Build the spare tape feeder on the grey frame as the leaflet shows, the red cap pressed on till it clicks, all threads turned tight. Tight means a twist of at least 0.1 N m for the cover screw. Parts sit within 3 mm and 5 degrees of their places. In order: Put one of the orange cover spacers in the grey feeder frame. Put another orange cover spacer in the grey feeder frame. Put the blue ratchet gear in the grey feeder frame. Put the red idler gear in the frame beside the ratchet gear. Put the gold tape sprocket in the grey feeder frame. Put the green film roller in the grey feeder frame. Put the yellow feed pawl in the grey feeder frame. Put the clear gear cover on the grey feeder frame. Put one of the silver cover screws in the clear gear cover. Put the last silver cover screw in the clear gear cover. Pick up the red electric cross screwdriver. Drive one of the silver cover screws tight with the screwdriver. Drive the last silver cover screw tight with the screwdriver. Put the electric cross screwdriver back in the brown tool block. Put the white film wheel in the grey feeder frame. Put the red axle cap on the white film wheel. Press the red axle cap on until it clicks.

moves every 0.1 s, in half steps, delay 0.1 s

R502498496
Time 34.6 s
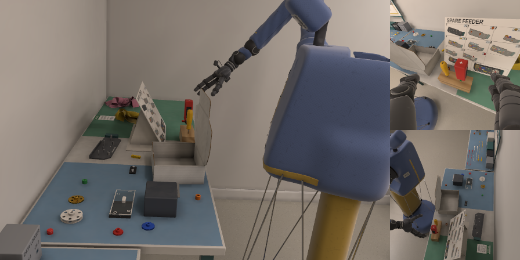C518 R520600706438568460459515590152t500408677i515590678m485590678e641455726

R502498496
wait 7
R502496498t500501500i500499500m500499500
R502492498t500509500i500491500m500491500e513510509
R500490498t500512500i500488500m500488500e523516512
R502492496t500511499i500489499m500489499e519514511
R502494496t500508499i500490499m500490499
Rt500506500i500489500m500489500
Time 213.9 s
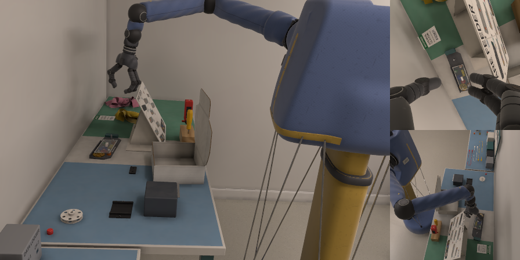C518 R419594670478597504590522462056t500460665i515539667m485539666e523485733

R598470545508484504500
R600486544508486497500e576498555
R603500542505484491500e568502546
R603506539505484486500e569500543
R606510539502482483500e567486534
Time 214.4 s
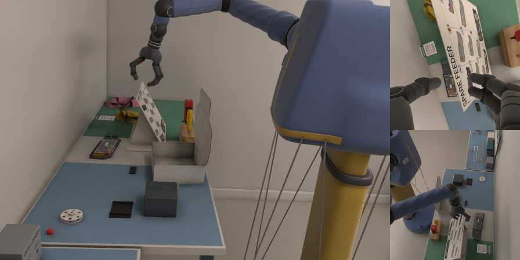C518 R443589681475597506593526475056t500460665i515539667m485539667e540483745

R606512539501482482500e564490531
R606514539501482482500e568506536
R605520540501480482500e568524539
R603522542499480483500e571532539
R600526541498480484500e575536538
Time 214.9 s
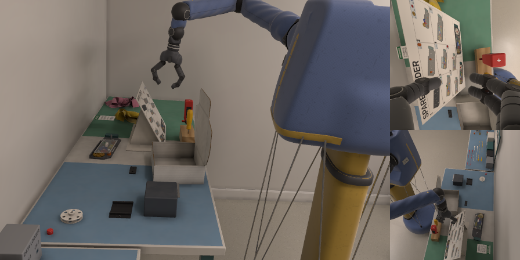C518 R471593692487599504599513492056t500460665i515539667m485539667e559483755

R601532539498480484500e577538537
R590534531497480487500e570540532
R572530525497484490500e557536524
R547522515498490491500
R524514504
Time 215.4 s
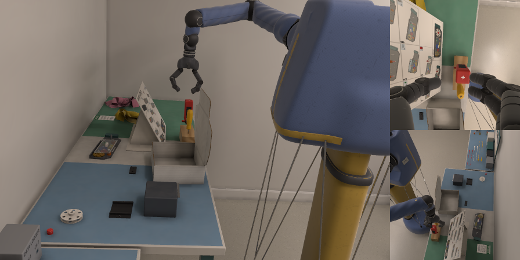C518 R494602701498600500600502510056t500460665i515539667m485539667e578493764

R509506498500498497500
hold
hold
hold
hold
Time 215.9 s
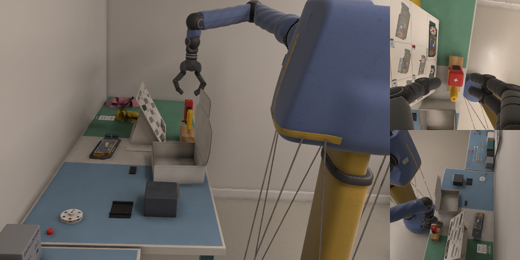C518 R497604702500600500599500512056t500460665i515539667m485539667e579494765

R504496499
hold
hold
hold
R502502496
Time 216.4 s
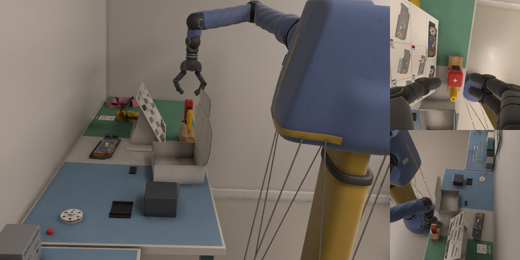C518 R498604702500600500599500512056t500460665i515539667m485539667e580494765

R504506495498502501500
R505512491
R506518488498502501500
R503530488498502501500
R503540490
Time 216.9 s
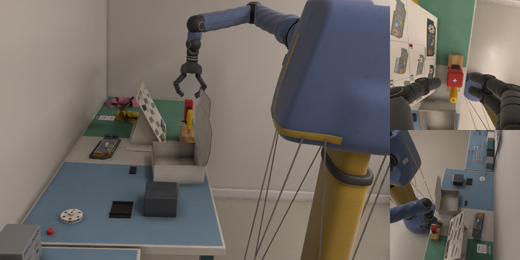C518 R498609700499600499599501510056t500460665i515539667m485539667e579496765

R502548493
R501552494e489516499
R502554496e493512501
R502550496
R503538498
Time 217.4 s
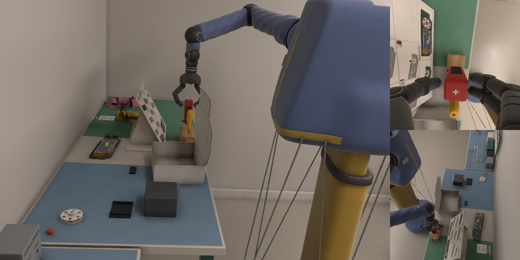C518 R498622700500600499600501510056t500460665i515539667m485539667e576499764

R503524498
R502510496
hold
hold
Rt500502498i500496494m500495494
Rt500505493i500495493
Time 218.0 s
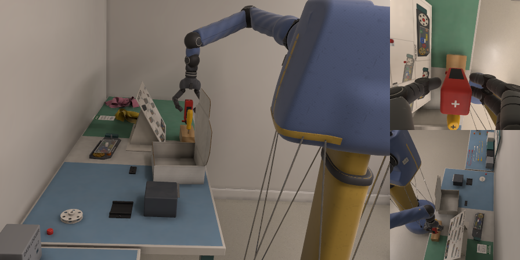C518 R498627700499600499600501510056t500460665i515539667m485539667e575501764

Rt500505494i500495495m500495495
Ri500496498m500496498
Ri500496499m500496499
Ri500495500m500495500
Rt500502500i500495500m500495500
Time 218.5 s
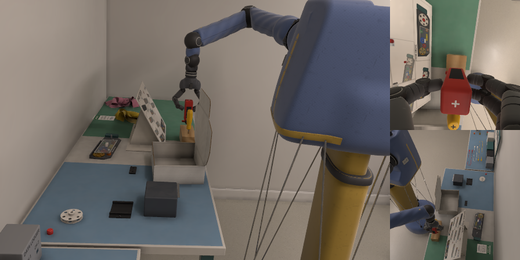C518 R498627700499600498600501510044t500465658i515532660m485532660e575501764

Rt500503500i500495500m500495500
Rt500503500i500501500m500501500
Rt500504499i500498499m500498499
Rt500509497i500493497m500493497
Rt500514494i500487495m500487495
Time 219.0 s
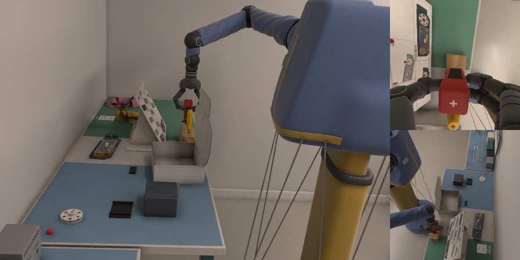C518 R498627700499600498600501510039t500468659i515529660m485529660e575501764

Rt500515493i500486494m500486494
Rt500515494
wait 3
R502488499
R503478498
R502462496
R502448496
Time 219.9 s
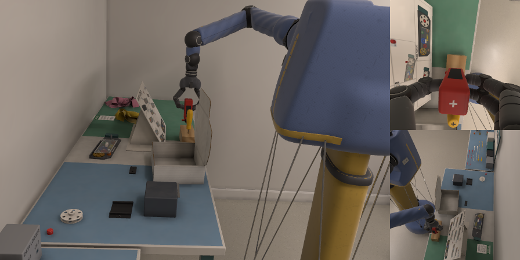C518 R498624700499600498599501510036t500469658i515528660m485528660e575501765

R503438498
R502434499
R498436494e510478500
R492438486e495472494
R476444468e469468486
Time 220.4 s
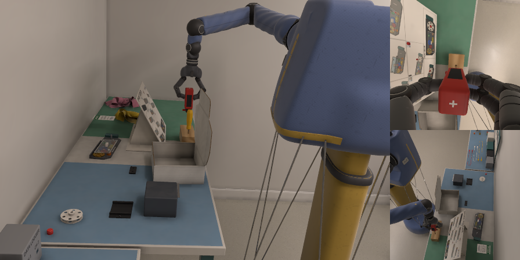C518 R498609699499600498599501510036t500469658i515528660m485528660e579497765

R461450449e443464476
R448460429e420462466
R446468413e410464458
R448474404e409466454
R456478400e412470452
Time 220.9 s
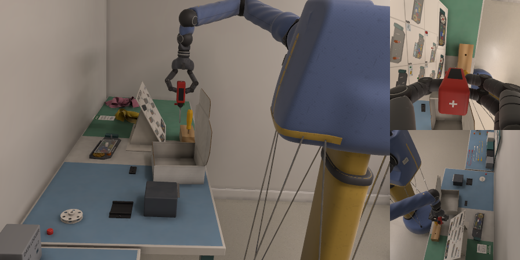C518 R485599681500600499599500510036t500469658i515528660m485528660e557484754

R460484399500500503500e414474448
R460484397e416474444
R459488398
R454490399
R447496405
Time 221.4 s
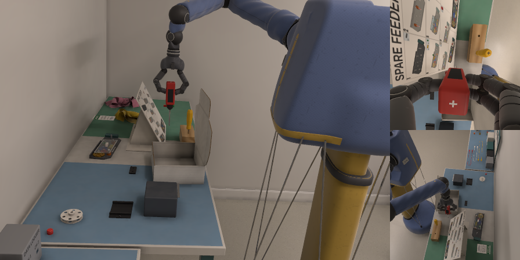C518 R473596655499600499599501510036t500469658i515528660m485528660e532477738

R437498412e420496433
R427504422e425498432
R419508431e429502431
R413514443e435512436
R409518454e439518438
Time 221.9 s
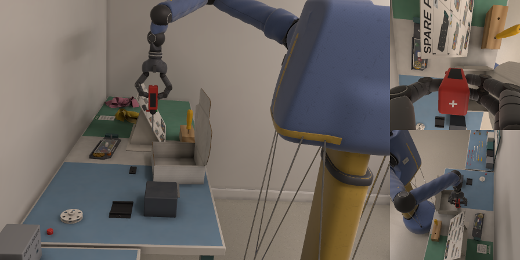C518 R452599636500600499599500510036t500469658i515528660m485528660e512477718

R405522465e444524440
R404526471e448528442
R403530476e449530441
R406532479
R412532484
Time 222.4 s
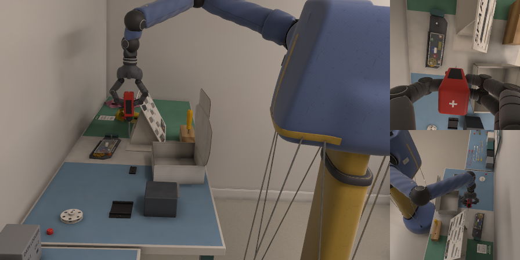C518 R429606629500600499599500510036t500469658i515528660m485528660e500481705

R427532488
R451522492501500504500
R475512497
R492500499
hold
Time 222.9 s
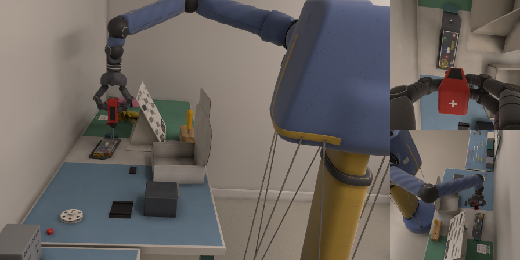C518 R414613627499600499599501510036t500469658i515528660m485528660e492488694

hold
hold
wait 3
R503496498
hold
hold
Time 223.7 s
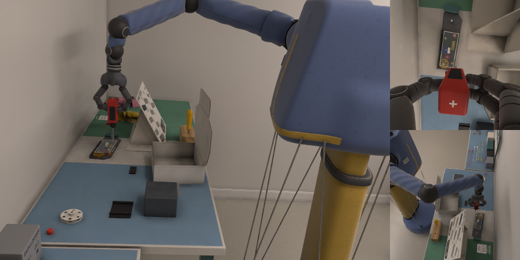C518 R414613627498600499599502510036t500469658i515528660m485528660e492488694

R498498497
R493502498
R487508500
R481514502501500502500
R481518502
R487516500
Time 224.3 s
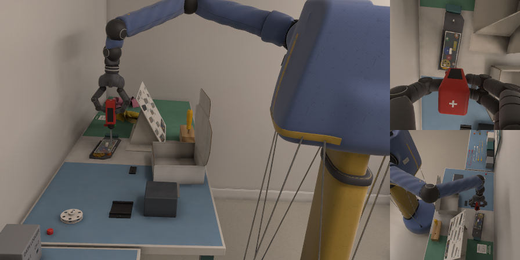C518 R411616628498600500599502510036t500469658i515528660m485528660e490490693

R494510499
R500504497
R503500498
hold
hold
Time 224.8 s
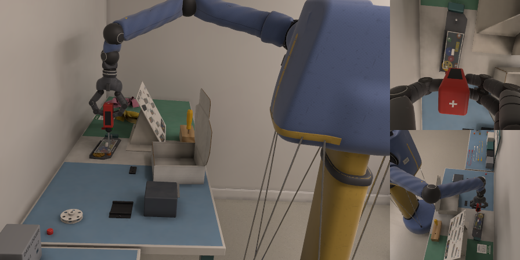C518 R409620628497600500599503510036t500469658i515528660m485528660e489492691

hold
R502498496
R502506496
R503510498
R502512499
R502510499t500515493i500488496m500487496
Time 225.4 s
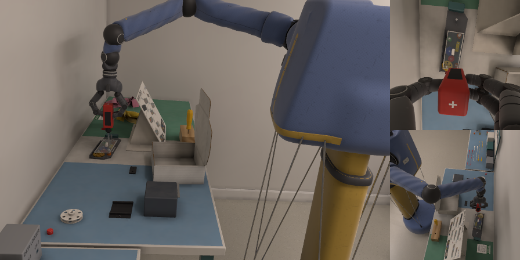C518 R409620628497600500599503510035t500469658i515528659m485528659e489493691

hold
hold
hold
hold
hold
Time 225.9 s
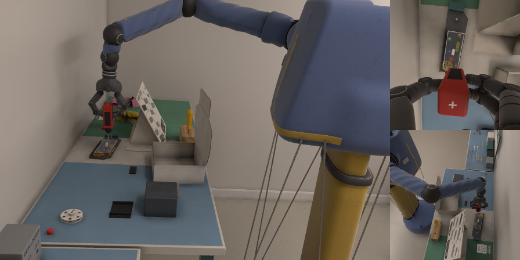C518 R409621628497600500599503510035t500469657i515528659m485528659e489493691

hold
hold
hold
hold
hold
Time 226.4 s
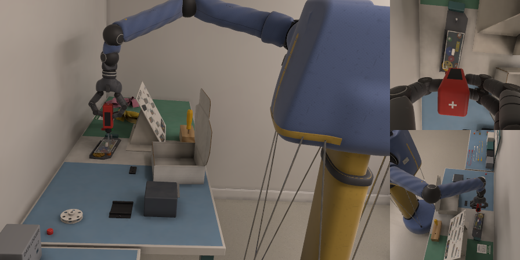C518 R409621628497600500599503510036t500469657i515528659m485528659e489493691

R504508499
hold
hold
hold
hold
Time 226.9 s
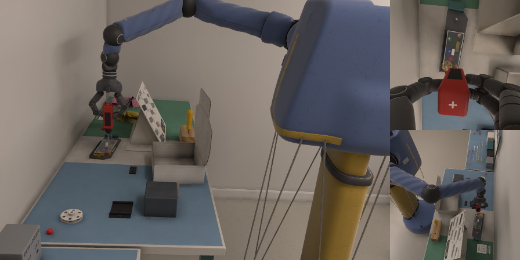C518 R409621628497600500599503510035t500469657i515528659m485528659e489494691

R503508498
hold
hold
hold
R503508500
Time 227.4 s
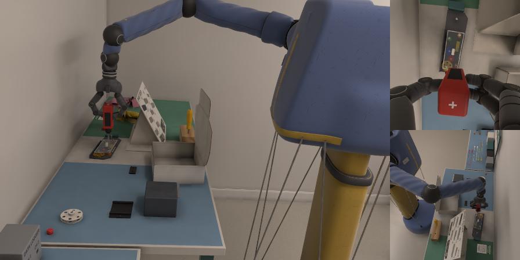C518 R409621628497600500599503510036t500469657i515528659m485528659e489494691

hold
hold
hold
hold
R503508498
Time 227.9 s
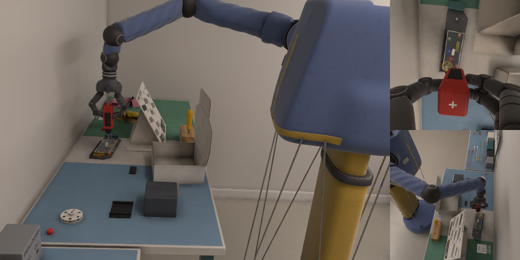C518 R409621628497600500599503510036t500469657i515528659m485528659e489494691

hold
hold
hold
hold
hold
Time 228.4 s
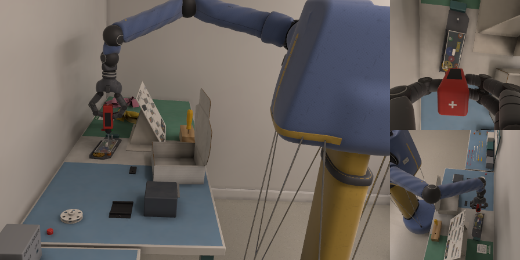C518 R409621628498600500599502511036t500469657i515527659m485528659e489494691

hold
hold
hold
R504508499
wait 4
R502506499500494500500
R502506499500488500500
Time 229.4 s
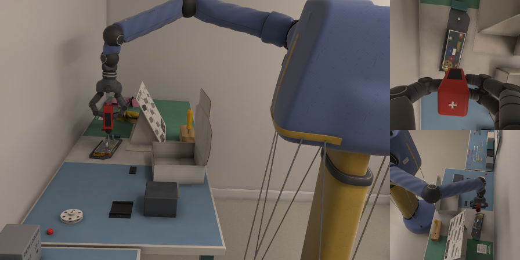C518 R409621628497600500599503511036t500469657i515527659m485528659e489494691

R503502498501490502500
R503498498501494502500
R503492498
R502486499
R502480499
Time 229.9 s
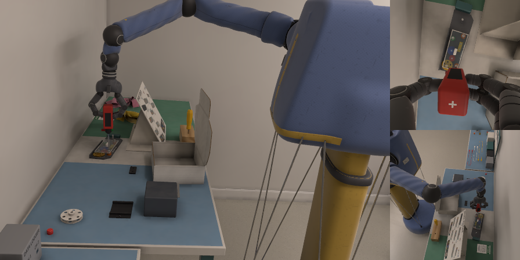C518 R409621628498600500598502518036t500469658i515528659m485528660e489493690

R503476500
R501468512
R497460525500502500500
R492460549500504500500
R489468571500506500500
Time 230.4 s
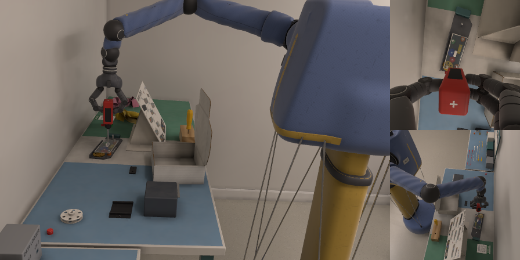C518 R408615631497600500598503518036t500469658i515528660m485528660e491489693

R486480589500506500500e520498535
R484488593500506500500e517502532
R484498583500506500500e512510526
R486506567500506500500e508512517
R490508543
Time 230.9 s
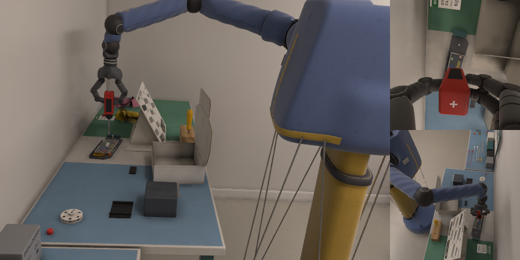C518 R404612654497600499599503512036t500469658i515528660m485528660e497488703

R493504520501502502500
hold
R503496498
R503494498
hold
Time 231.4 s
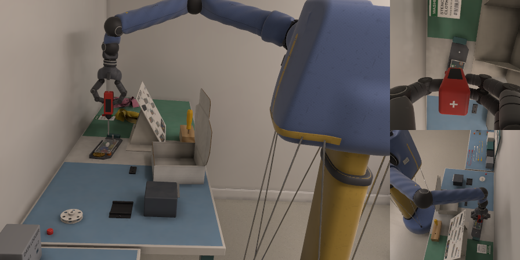C518 R403613659497600500599503511036t500469658i515528660m485528660e497489704

hold
hold
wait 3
R506498498
R510500500
R515504503
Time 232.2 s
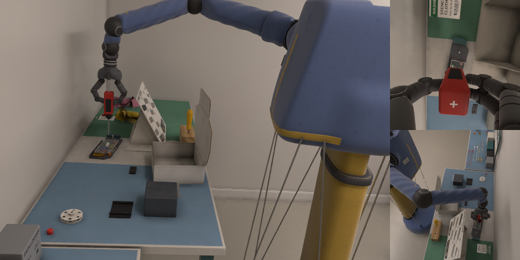C518 R403614659497600500599503511036t500469658i515528660m485528660e497489704

R521508504499500498500
R524512504
R522512503500500497500
R517510502
R510510500
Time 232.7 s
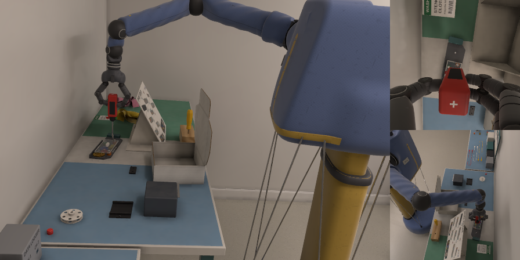C518 R408618661498600499599502511036t500469658i515528660m485528660e499491708

R507506499
R504502499
R503498498
hold
hold
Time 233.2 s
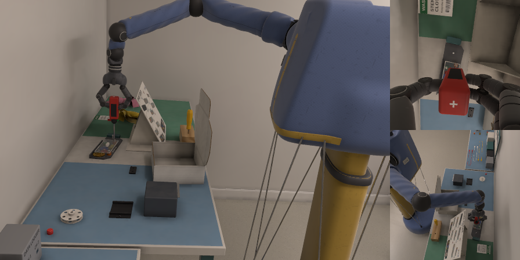C518 R409620661499600499599501511036t500469658i515528660m485528660e499492708

hold
R502500499
R502506499
R503510498
R503510498
hold
R502508499
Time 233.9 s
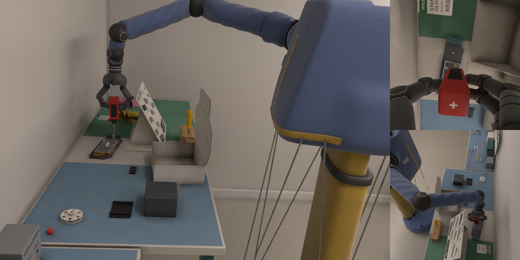C518 R409620661499600499599501511035t500470657i515528659m485528660e499493708

hold
hold
hold
hold
hold
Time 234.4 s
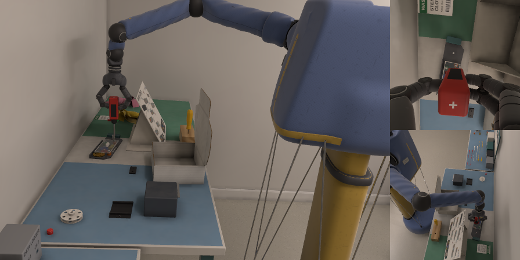C518 R408620661499600499599501511035t500469657i515528659m485528659e499493708

hold
hold
Ri500488497
hold
hold
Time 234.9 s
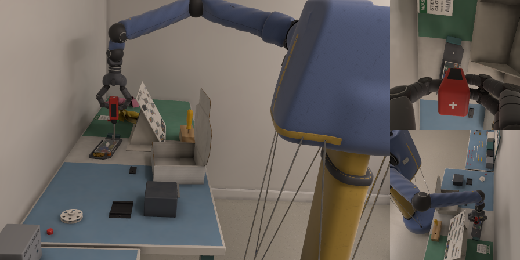C518 R408621661499600499599501511035t500469657i515528659m485528659e499493708

R503506498
hold
R503506498
hold
R503508498
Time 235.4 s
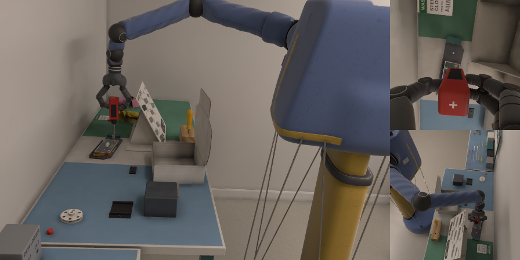C518 R408621661499600499599501511036t500469657i515528659m485528660e498493708

hold
hold
R503506498
hold
hold
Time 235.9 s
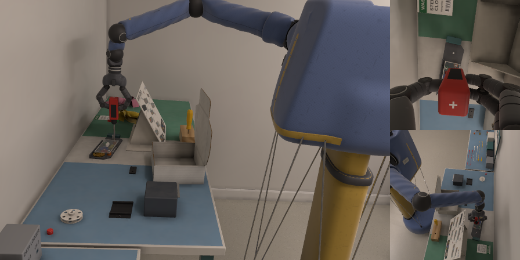C518 R408621661499600499599501511036t500469657i515528659m485528660e498493707

R505506496
hold
hold
R503506498
hold
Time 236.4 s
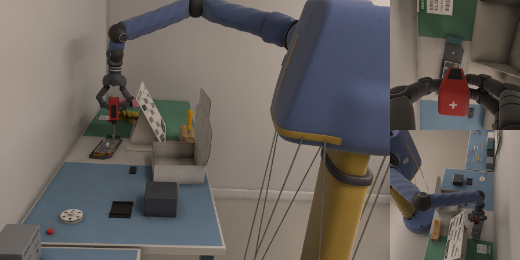C518 R409621661499600499599501511036t500469657i515528659m485528660e498493708

hold
R503506498
hold
hold
R503506498
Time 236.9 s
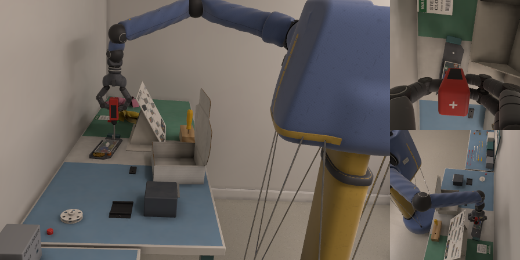C518 R409621661499600499599501511036t500470657i515528660m485528660e498493707

hold
hold
hold
R505508496
hold
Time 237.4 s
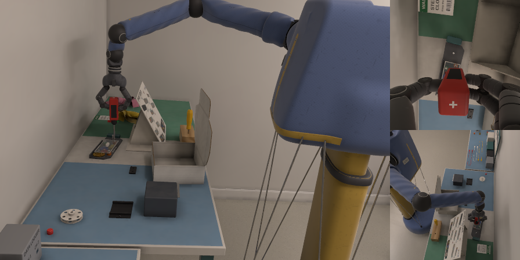C518 R408621661499600499599501512036t500469657i515527660m485528660e498493707

hold
R503506498500496500500
R502502499500490500500
R502500499500490500500
R502496496
R502490496500498503500
